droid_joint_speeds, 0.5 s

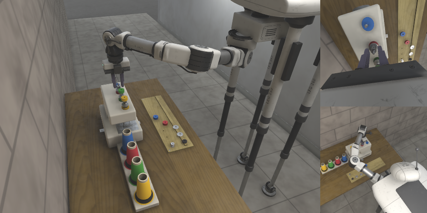R joints -34 105 89 81 75 93 42, 814 -82 226, 0 0 -100, -100 1 0, 24. Torso joints 582. Base. Camera 949 869 775, -27 -77 -58, -94 33 0

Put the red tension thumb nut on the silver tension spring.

[-0.14, 0.08, -0.10, 0.16, -0.08, 0.06, -0.05, 0.70, 0.000, 0.000, 0.000, 0.000]
